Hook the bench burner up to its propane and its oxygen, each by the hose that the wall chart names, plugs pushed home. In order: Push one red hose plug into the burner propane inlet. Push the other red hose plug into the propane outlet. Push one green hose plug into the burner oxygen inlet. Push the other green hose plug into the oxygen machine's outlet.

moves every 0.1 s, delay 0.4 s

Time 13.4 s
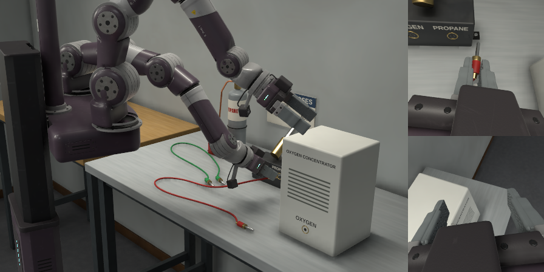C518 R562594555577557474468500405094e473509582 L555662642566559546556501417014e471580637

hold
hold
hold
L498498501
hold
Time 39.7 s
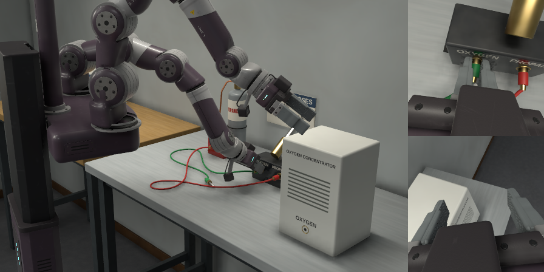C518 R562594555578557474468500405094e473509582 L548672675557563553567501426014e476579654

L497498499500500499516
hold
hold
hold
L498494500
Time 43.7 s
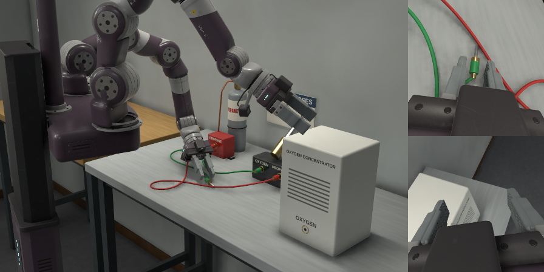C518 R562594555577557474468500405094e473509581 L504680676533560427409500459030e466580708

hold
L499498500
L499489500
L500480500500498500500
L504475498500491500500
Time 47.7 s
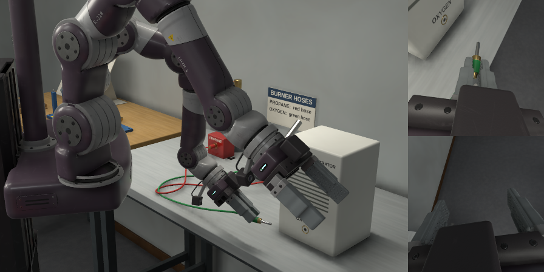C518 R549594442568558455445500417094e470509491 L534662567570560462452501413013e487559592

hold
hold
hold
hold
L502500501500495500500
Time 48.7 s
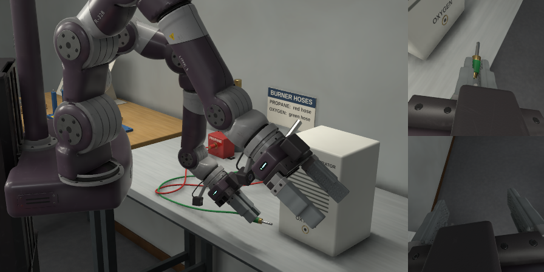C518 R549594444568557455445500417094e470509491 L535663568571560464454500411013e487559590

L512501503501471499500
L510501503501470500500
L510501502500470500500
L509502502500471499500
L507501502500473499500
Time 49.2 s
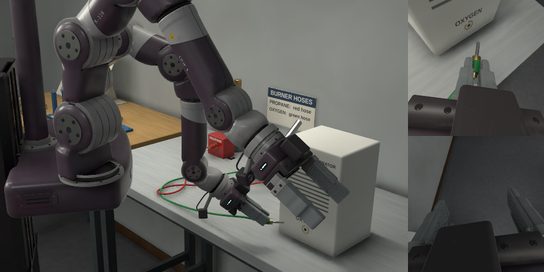C518 R549594443568557455445500417094e470509491 L543664568580560498495503400013e485561574

L506501501499475499500
L504501501499480499500
L502500500499486500500
L500499500499493500500
hold
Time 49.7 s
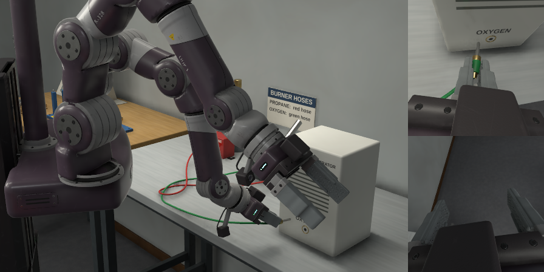C518 R549594443568557455445500417094e470509491 L549665569570560539548502412013e485567560

hold
hold
hold
L499499501
L502502498
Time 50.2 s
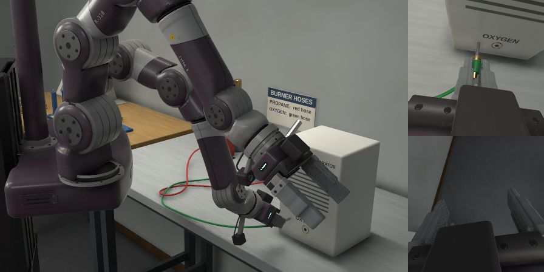C518 R549594443568557455445500417094e470509491 L550666569560560553566500425013e486571557

L506506492501500499500
L510509486
L512511484501500498500
L511510488
L510506496
L510502503500500500500
L509500507
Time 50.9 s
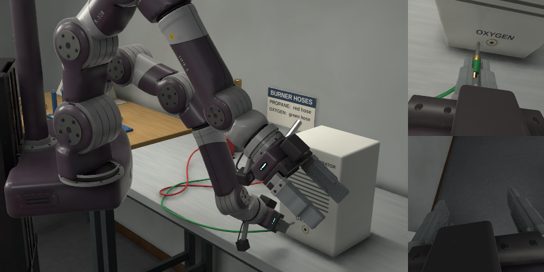C518 R549594443568557455445500417094e470509491 L553668566560559553566500425013e487576555

L507499509
L508498509
L508499509
L508499509
L510499511
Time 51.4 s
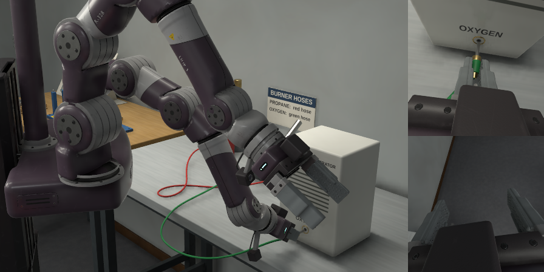C518 R549594443568557455445500417094e470509491 L559672563561558554566501425013e488584556

L511499512
L513499513
L516500516
L515500515
L511500512
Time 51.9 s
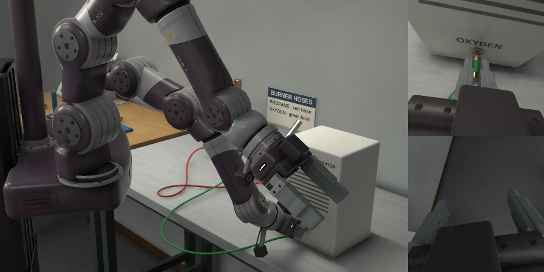C518 R549594443568557455445500417094e470509491 L563672567561559554566501425013e490585559

L510500511501499499500
hold
L509500510
hold
L507500508
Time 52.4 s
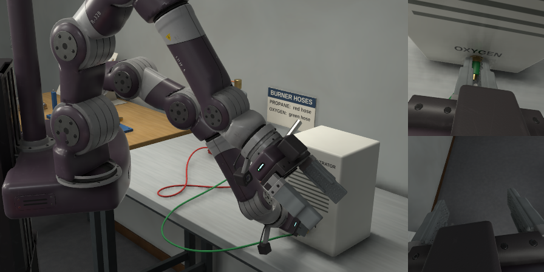C518 R548594443568557455445500417094e470509491 L566672569560560553566501425013e491586561

L504499505501500499500
L501499502500500499500
L499499500500500500500
L498499499
hold
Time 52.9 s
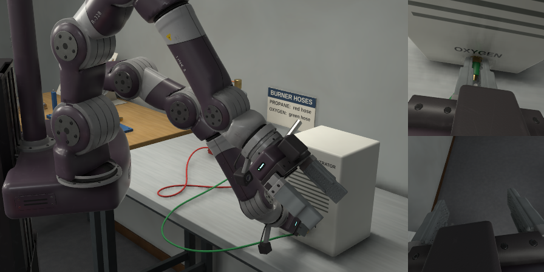C518 R549594443568557455445500417094e470509491 L566672569560560553566501425013e492586561

hold
L498499499500500500518
hold
hold
hold
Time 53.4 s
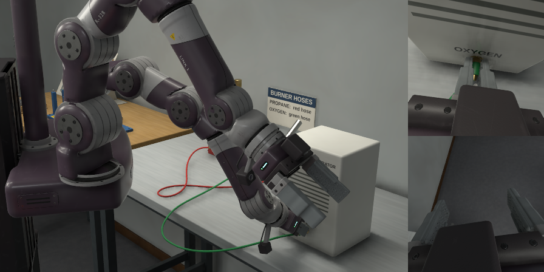C518 R550594444568557455445500416094e470509491 L566672569559560553566501425013e491585560

L497493501
L496483499
L490471493
L481462485500500499500
L473457478501500498540
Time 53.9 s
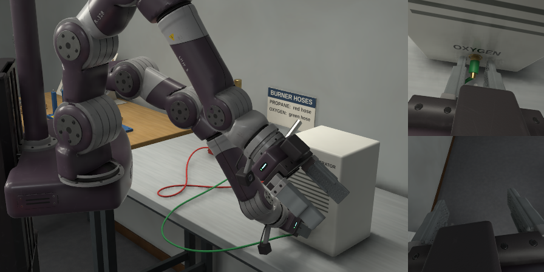C518 R549594443568557455445500417094e470509491 L566671568559560553566501425031e491585560

L469458475502500499540
L472465478502499499540
L478473485501499499524
L486484492
L494493498501499500500
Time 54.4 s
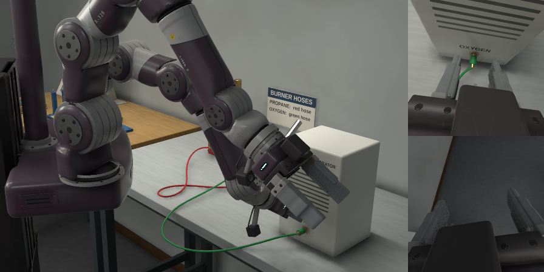C518 R549594443568557455445500417094e470509491 L557653560561559553565500424061e487567555

L498498500
hold
hold
hold
hold
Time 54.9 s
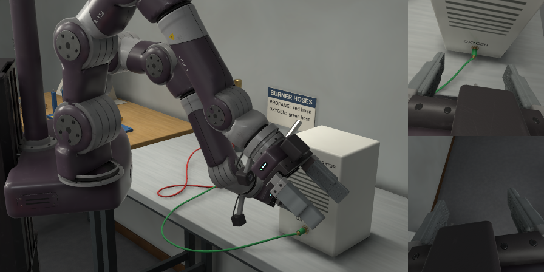C518 R549594443568557455445500417094e470509491 L549644554561558554566501425094e480557550

hold
hold
hold
hold
hold
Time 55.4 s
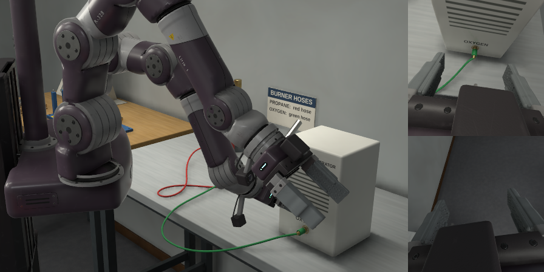C518 R549594443568557455445500417094e470509491 L549644554561557554566501425094e480557550

hold
hold
hold
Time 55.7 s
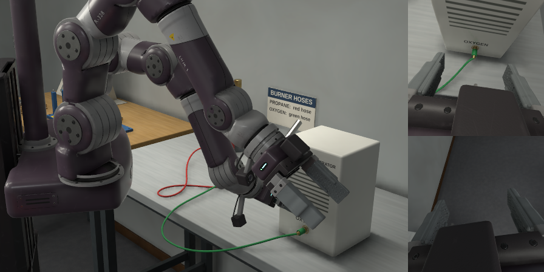C518 R549594443568557455445500417094e470509491 L549644554561557554566501425094e480557550

L499499501
done
